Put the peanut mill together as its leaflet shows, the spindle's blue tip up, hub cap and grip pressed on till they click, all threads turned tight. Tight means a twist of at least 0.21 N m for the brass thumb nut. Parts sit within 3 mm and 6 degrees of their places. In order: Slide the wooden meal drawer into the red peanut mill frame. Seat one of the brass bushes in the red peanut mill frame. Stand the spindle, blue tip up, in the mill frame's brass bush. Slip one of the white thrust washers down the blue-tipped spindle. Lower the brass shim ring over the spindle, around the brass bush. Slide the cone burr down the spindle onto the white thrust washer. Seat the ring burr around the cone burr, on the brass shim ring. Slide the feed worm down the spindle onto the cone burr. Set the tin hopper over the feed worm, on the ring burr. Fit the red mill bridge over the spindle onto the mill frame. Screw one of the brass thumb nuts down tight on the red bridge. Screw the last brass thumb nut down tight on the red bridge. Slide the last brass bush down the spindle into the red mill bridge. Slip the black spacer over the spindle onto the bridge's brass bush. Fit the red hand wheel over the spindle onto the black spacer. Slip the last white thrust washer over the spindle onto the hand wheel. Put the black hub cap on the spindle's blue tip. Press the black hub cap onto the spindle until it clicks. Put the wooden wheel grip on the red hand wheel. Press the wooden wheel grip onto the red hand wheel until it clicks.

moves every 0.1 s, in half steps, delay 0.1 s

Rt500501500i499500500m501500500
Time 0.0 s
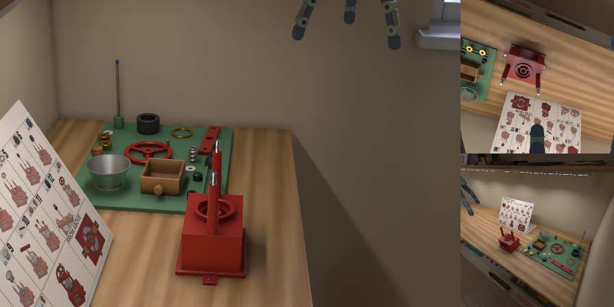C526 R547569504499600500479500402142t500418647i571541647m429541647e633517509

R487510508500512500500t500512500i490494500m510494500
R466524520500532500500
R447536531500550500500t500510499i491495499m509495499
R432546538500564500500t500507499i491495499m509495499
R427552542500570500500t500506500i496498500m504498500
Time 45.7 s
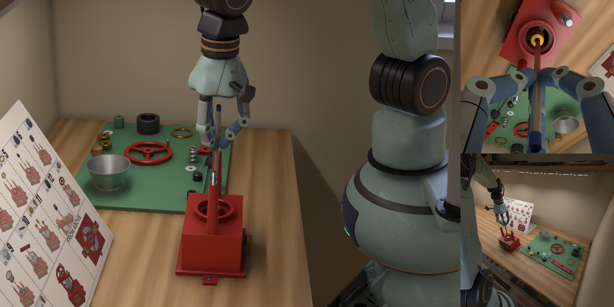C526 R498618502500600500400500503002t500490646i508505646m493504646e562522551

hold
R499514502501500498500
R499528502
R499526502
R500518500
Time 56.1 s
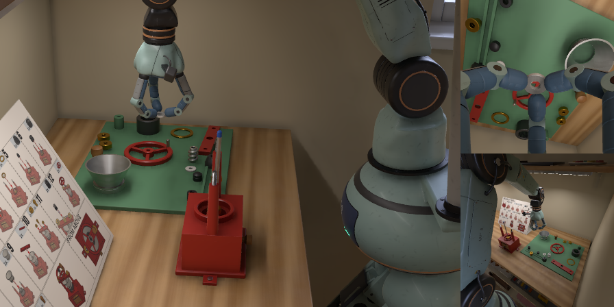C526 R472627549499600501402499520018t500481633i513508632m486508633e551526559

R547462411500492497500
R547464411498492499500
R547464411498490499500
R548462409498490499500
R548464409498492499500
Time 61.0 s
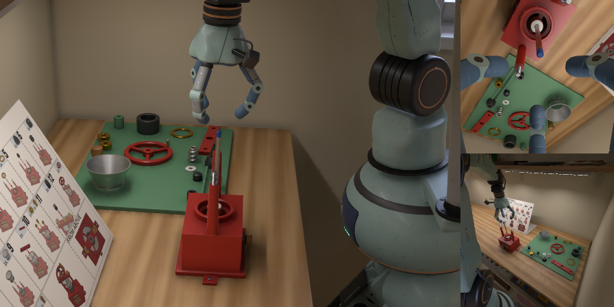C526 R497604508497600497400496497061t500461641i533519641m467519640e568520557

R484456593501492498500
R481480604503490500500
R482502607503490500500
R482518607503492500500
R482532607503492500500
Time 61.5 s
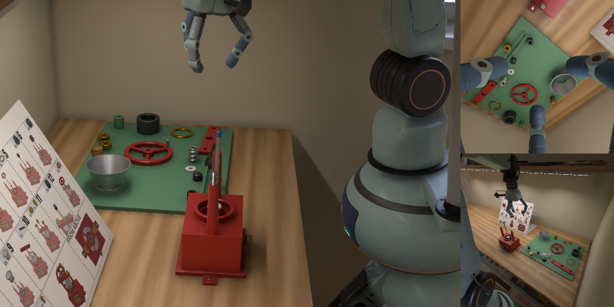C526 R492594533497600497401497488061t500461641i533519641m467519640e575518563

R481540604503490500500
R484548601503490500500
R483552598503492500500
R483558598503492500500
R483560595502492501500
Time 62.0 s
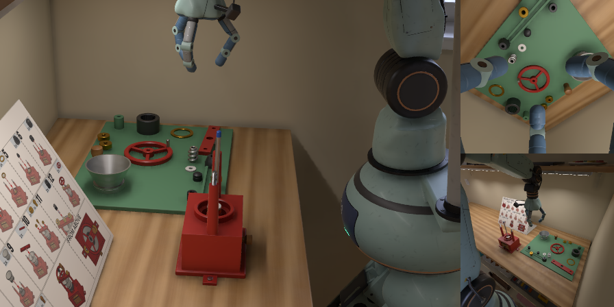C526 R488604562498600498402498480061t500461641i533519641m467519640e572519564

R484562593503492500500
R484564593503490500500
R485566592503490500500
R486568590503492500500
R484570589502492501500
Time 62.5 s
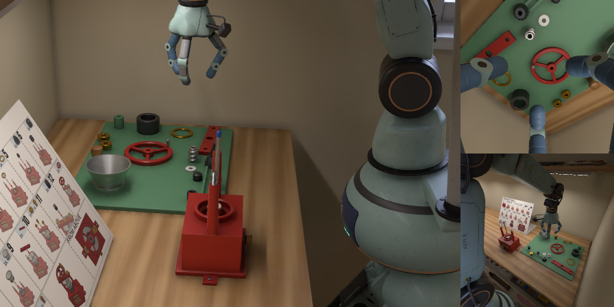C526 R483621587499600499404499471061t500461641i533519641m467519640e560522568

R484572586502492501500
R485572585503490500500
R485574587503490500500
R487572581502492501500
R487568574502492501500
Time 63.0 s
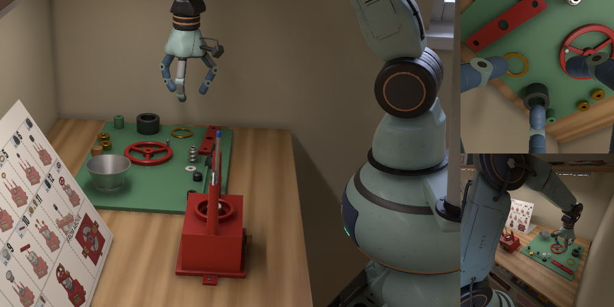C526 R479640611500600499407500463061t500461641i533519641m467519640e545531579

R489552558503494500500
R493538539503496500500
R496520519
hold
hold
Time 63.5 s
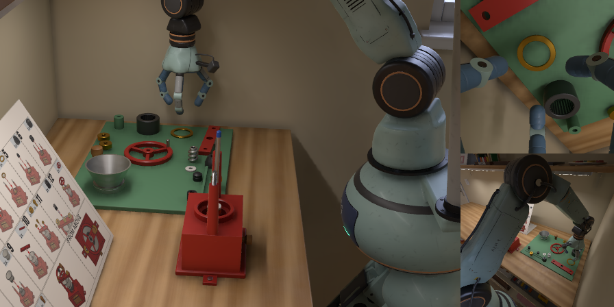C526 R477652625500600500409500459061t500461641i533519641m467519640e537539588

hold
hold
R500524500
R502550501
R499566502
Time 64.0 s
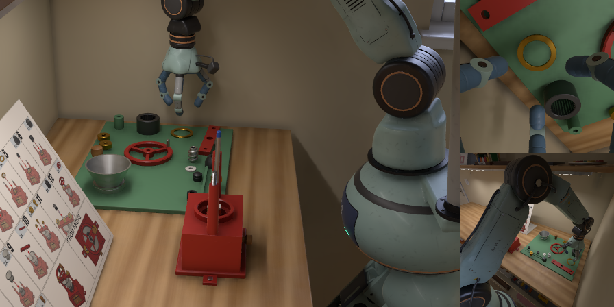C526 R477654625500600500409500459061t500461641i533519641m467519640e536539588

R500570500
R500556500
R502536501
R500516500
R501508498
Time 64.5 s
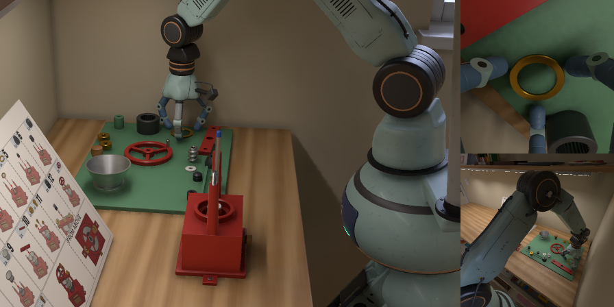C526 R477669625500600500409500459061t500461641i533519640m467520640e530546592

hold
Ri501501501m500500501
Rt500502498i496498494m504497494
Rt500505494
Ri496498494m504498494
Ri496498497m504498497
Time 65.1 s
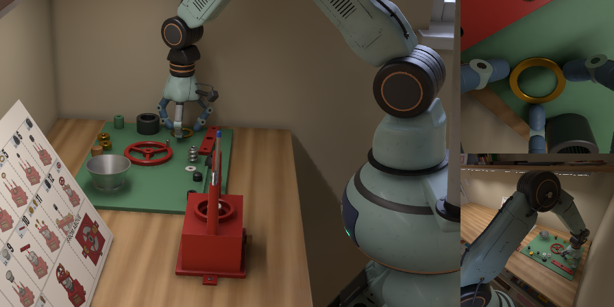C526 R477670625500600501409500459052t500465636i529517635m471517635e529547592

Rt500502498i496497498m504498498
Ri496497499m504498499
Rt500502498i500500499m503498499
Rt500502500i499500499m501499499
Ri496498498m504498498
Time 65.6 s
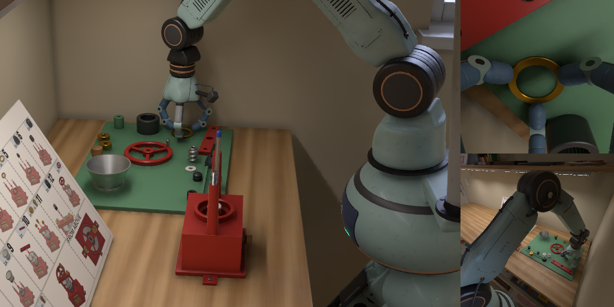C526 R477670625500600500409500459044t500468633i526515632m475514632e529547592

Rt500503500i496498500m504498500
Rt500504499
Ri497498501m503498501
Rt500506499i496498500m504498500
Rt500505500i496498500m504498500
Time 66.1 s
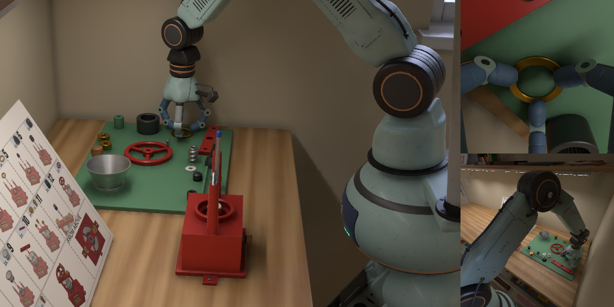C526 R477670625500600500409500459035t500472633i521512632m480512632e529547592

Rt500505500i496498500m504498500
Rt500504500i496498500m504498500
Rt500504500i496498500m504497500
Rt500504500i496497500m504497500
Rt500504500i496497500m504497500
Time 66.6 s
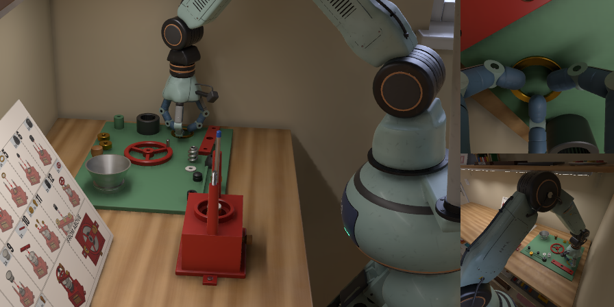C526 R477670625500600500409500459021t500479633i515509632m485508632e529547592

Rt500504500i496497500m504498500
Rt500505500i496498500m504498500
Rt500505500i496498500m504498500
Rt500505500i496498500m504498500
Rt500505500i496498500m504498500
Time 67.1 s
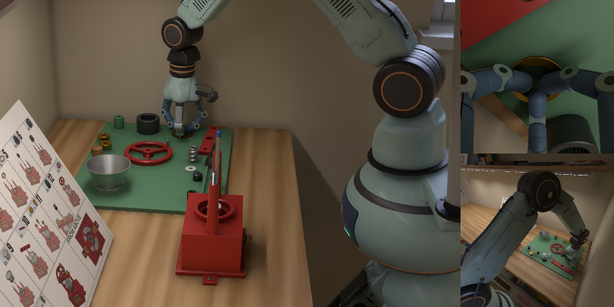C526 R477670625500600500409500459007t500487633i510506633m491505633e529547592

Rt500505500i496498500m504497500
Rt500505500i496497500m504498500
Rt500505500i496498500
Rt500503498i496498497m504498497
Rt500504497i495497496m506497496
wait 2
Rt500501499i497499498m503498498
Rt500491502i509505503m491505503
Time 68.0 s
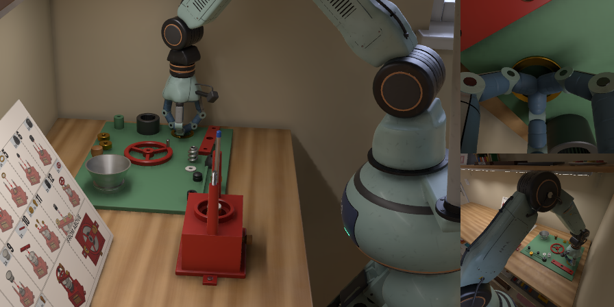C526 R477670625500600500409500459000t500492634i507504634m494504634e529547592

Rt500477506i522513506m478513506
Rt500473506i526515506m474515506
Rt500478504i522513505m477514505
Rt500483502i519511504m480512504
R500512500498500499500t500488501i514508503m484509503
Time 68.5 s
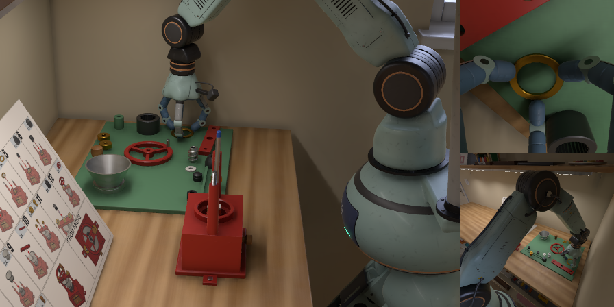C526 R477669625500600501409500459056t500463639i531518639m469518639e530546592

R500506500t500498501i506504502m492504502
Rt500502501i504503502
Rt500504500
Ri502501502m497501502
Rt500502499m498501502
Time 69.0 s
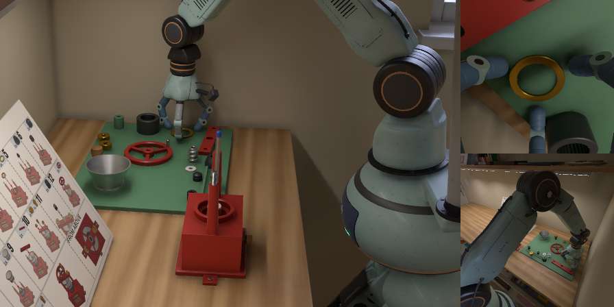C526 R477669625500600500409500459064t500462640i535520640m464521640e530546592

R500496500t500499501i501501502
R500474500
R499448502i499500500m500500501
R500430500i498499499m503499499
R500436500i498498499m503498499
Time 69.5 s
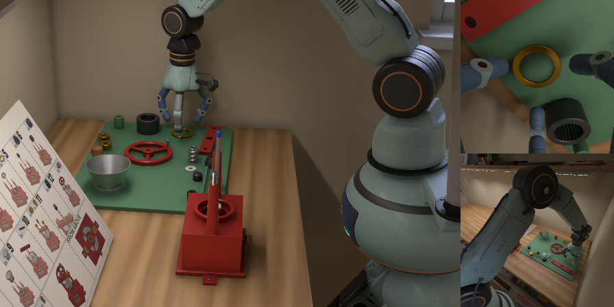C526 R477659625500600500409500459065t500461641i536521642m464521642e534542590

R500450500i498499499
R500472500
hold
Rm501500500
hold
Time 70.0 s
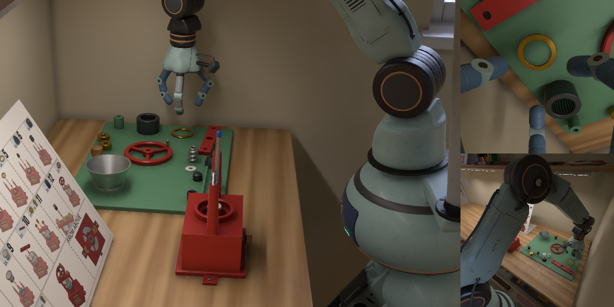C526 R477652625500600500409500459062t500461641i534520641m466520641e537539588

hold
R500524500
R500550500
R500566500
R500570500
R500558500
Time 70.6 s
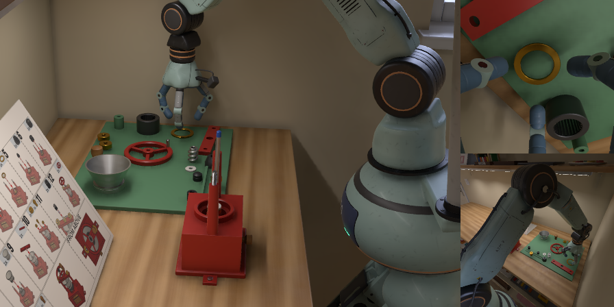C526 R477665625500600500409500459062t500461641i534520641m466520641e531544591

R500540500
R500518500
R503512500
hold
Ri500499501
Rt500502499i495496494m504497494
Rt500505494
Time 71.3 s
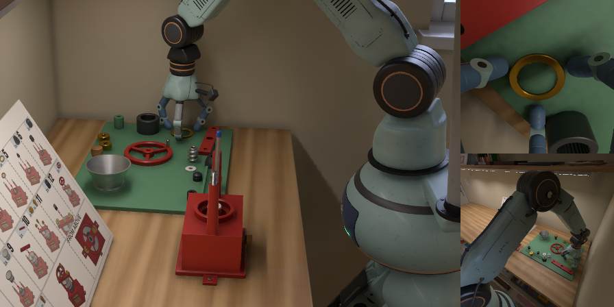C526 R477669625500600500409500459062t500461640i534520640m467520640e530546592

Ri496497494m504497494
Ri496498497m504498497
Rt500501499i496498498m504498498
Rt500501499i496498499m504498499
Rt500503498i501501500m499500500
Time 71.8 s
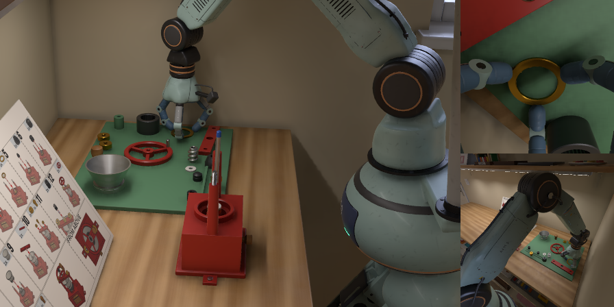C526 R477670625500600500409500459049t500466634i528515633m472516633e529547592

Rt500502500i500501500m500501500
Rt500501502i497499499m503499499
Rt500501502i495497498m505497498
hold
Rt500503499i494497497m506496497
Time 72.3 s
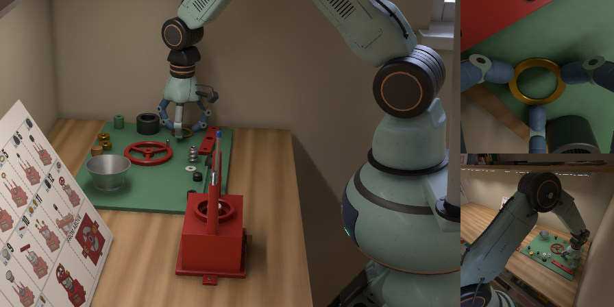C526 R477670625500600500409500459048t500467635i528516633m472516633e529547592

Rm506497497
hold
hold
R501480496500498500500
R503458485500496500500
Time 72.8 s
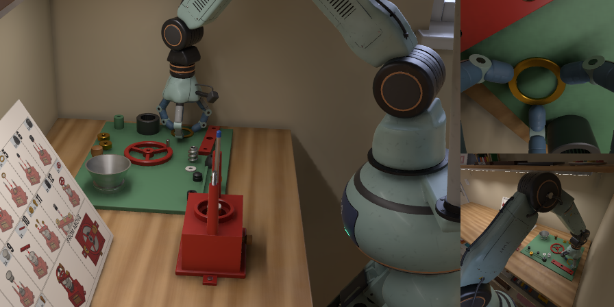C526 R477670625500600500409500459048t500467635i528516633m472516633e529547592

R506438463500492500500
R511426439500488500500
R512426423500488500500
R515434415500488500500
R516440411498486499500t500503498i494499497
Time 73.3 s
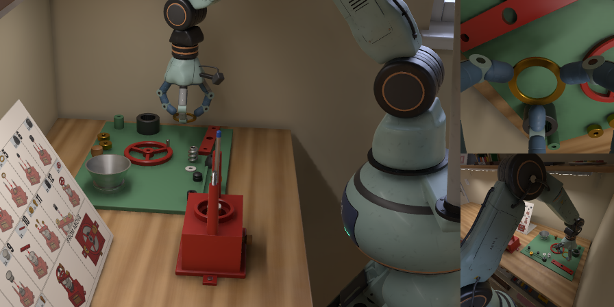C526 R479652611500600501413500450048t500467635i528515633m472516633e541533580

R515444408498486499500
R516448407498488499500
R517448405498488499500
R515450405498488499500
R516452404498488499500
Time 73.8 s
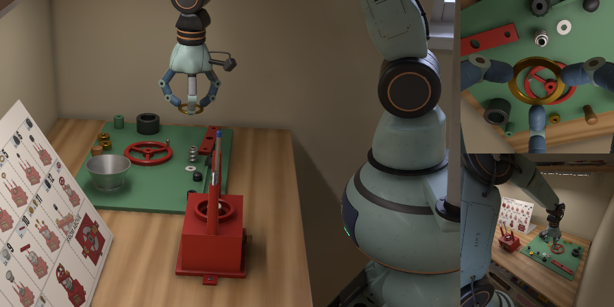C526 R483638588500600501419500441048t500467635i527517633m473516633e552526570

R516456404500488500500
R516456404498486499500
R515458401498486499500
R514458400498488499500i495497498
R515460401498488499500
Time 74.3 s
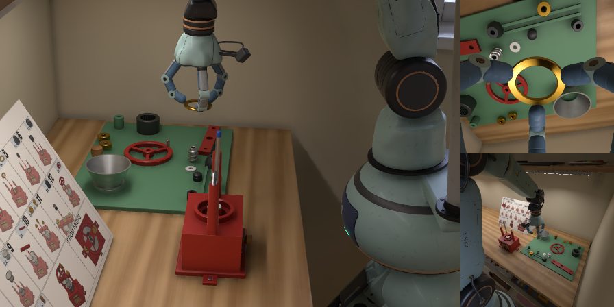C526 R488626561500600501427500432048t500467635i527517633m473516633e564521563

R516460399498488499500
R516462399497488500500
R515464398497486500500
R516466397498486499500
R514468395498488499500
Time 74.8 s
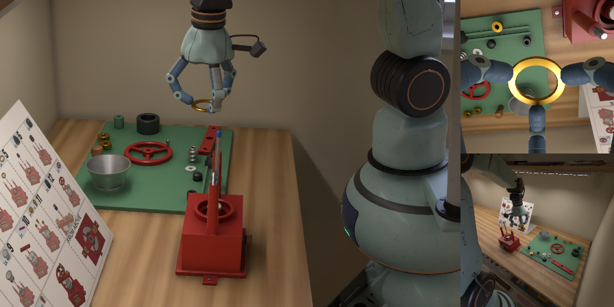C526 R493614530499600501437500423048t500467635i527517633m473516633e568520559

R514472395498488499500
R516482399498488499500
R512512416498490499500
R509548438498492499500
R504578466
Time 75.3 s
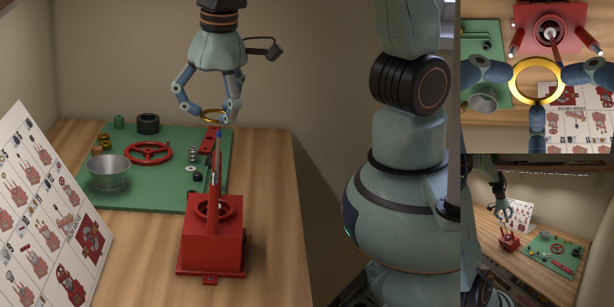C526 R497612505500600501445501416048t500467635i527517633m473516633e563522552

R502590490
R500576500
R500554503
R499526502499498502500t500504498i496497499m505497498
R500506500
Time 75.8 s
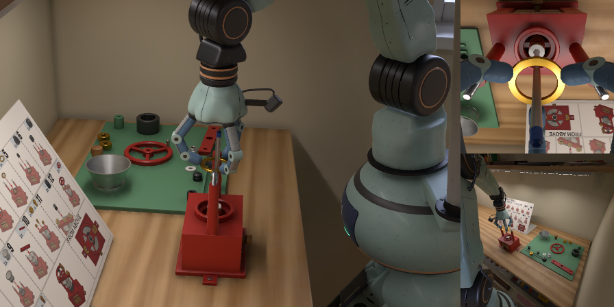C526 R498631502500600500446501416048t500467635i527517633m473516633e557525548

hold
hold
R497506500500500497500
R497512500501500496500
R497514500501500496500
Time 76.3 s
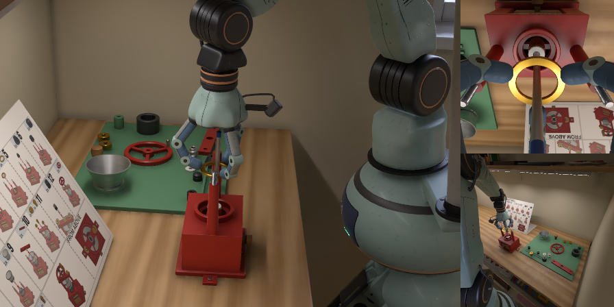C526 R498632502501600500447500415048t500467634i527516633m473516633e556525547

R498512499501502496500
R500506500
hold
hold
R500500500t500502499i498498499m502498499
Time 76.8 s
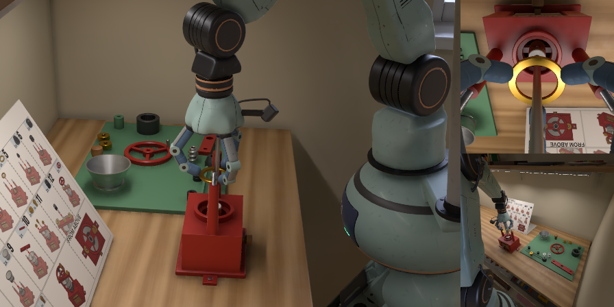C526 R497634502503600500446502416048t500467634i527516633m473516633e555526547

Rt500501500i499500500m501500500
Rt500498503i502501503m498501502
Rt500495505i504502505m496502504
Rt500491509i508504510m491505511
hold
Ri504502505
